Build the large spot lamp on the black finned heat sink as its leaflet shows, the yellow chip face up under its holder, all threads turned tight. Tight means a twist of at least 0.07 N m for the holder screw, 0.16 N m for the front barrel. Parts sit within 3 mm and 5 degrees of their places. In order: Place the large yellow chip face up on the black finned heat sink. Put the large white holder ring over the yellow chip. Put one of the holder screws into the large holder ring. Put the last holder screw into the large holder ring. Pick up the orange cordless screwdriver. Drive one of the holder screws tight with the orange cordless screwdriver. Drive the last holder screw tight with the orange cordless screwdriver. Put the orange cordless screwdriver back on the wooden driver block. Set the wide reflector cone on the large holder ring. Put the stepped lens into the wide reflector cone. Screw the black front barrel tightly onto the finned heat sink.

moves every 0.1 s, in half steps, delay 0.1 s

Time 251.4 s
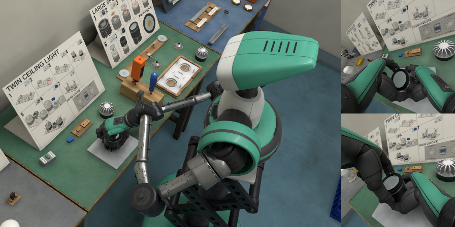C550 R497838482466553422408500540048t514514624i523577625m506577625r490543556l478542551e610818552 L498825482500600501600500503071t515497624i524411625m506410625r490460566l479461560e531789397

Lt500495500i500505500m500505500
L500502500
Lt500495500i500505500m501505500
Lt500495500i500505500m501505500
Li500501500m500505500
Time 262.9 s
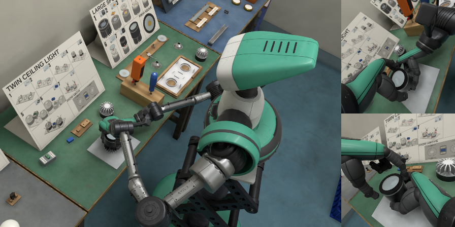C550 R497838482467553422408500540048t516514624i524576625m506577625r490543556l478542551e610818553 L498825482501600500548500412071t515497624i524411626m506410626r490460566l478461560e534776379

L498498501501392502500m500500499
L498500501498392501500i499498499m501501500
L498500501498392501500e479546582
L501500502498406501500
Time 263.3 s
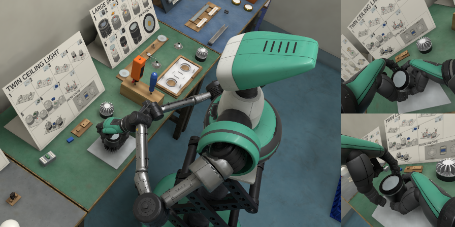C550 R497838482466553422408500540048t515514624i524576625m506577625r490543556l478542551e610818552 L498825482501600501595500469072t515497624i523411625m506410625r490460566l478461560e533784387

L503498501498444501500
hold
hold
L499500498498500501500
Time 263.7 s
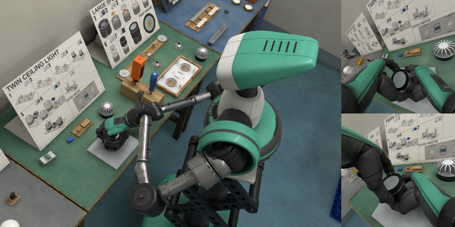C550 R497838482466553422408500540048t515514624i524576625m506577625r490543556l478542551e610818552 L498825482500600501600500503072t515497624i523410625m506410625r490460566l478461560e531789397

hold
hold
Lt500496500i500505500m500504500
L502502499t500495500i500507500m500505500
Lt500495500m500505500
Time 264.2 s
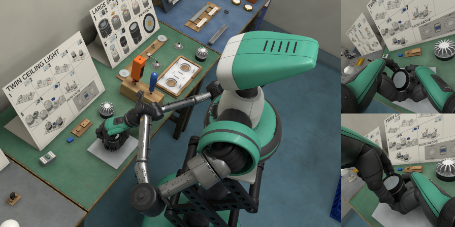C550 R497838482466553422408500540048t515514624i524576625m506577625r490543556l478542551e610817552 L498825482500600500600500503070t515496624i523411625m506411625r490460566l478461560e531789398

Lt500495500i500506500m500505500
L500500500t500499500i500501500m500505500
Lm500505500
Lt500495500i500503500m500502499
Lt501486499i500507500m500504499r500500498l501500498
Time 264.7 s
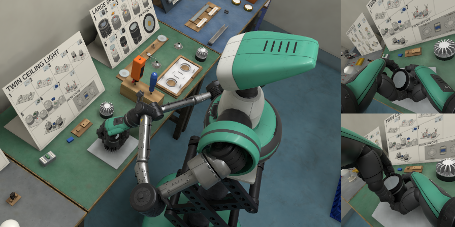C550 R497838482466553422408500540048t515514624i524576625m506577625r490543556l478542551e610818552 L498825482500600500600500503060t515492624i524416625m506418625r490460566l478461560e531789398

Lt501478498i499511500m500508498r500500497
Lt501478498m500509499l501499497
L500500500500512500500t502478498i499513499m500511498r500500497
L500500500500548500500r500500497l501500498e503472454
L500500500500584500500r500500497l500500498
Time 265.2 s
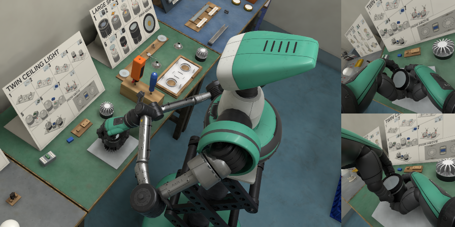C550 R497838482466553422408500540048t515514624i524576625m506577625r490543556l478542551e610817552 L498825482500600500600500497058t515490624i523417625m506418625r490460562l479460556e531789397

L502500499499602498500t500478497r500500497l500500498
L503500501501606497500
L503500501502606499500t498479497r500499497l500499498
L502500499502604499500
